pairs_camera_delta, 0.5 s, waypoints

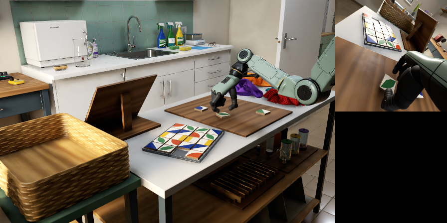R 257 -1 1381, 2 95 33, -92 15 -37, 31, tips 21 22 130, 21 91 132, 8 52 90, -13 48 80. Base. Camera 488, -2 -95 -32

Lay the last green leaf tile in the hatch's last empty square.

position x=-1 y=+20 z=+6 rotation rx=+0.0 ry=+0.0 rz=-0.1 grip=+1 thumb thumb_x=+0 thumb_y=-1 thumb_z=+1 index index_x=+1 index_y=+0 index_z=+0 middle middle_x=+0 middle_y=+0 middle_z=+0 ring ring_x=+0 ring_y=+0 ring_z=+0 | base forward=+0 left=+0 turn_left=+0.0
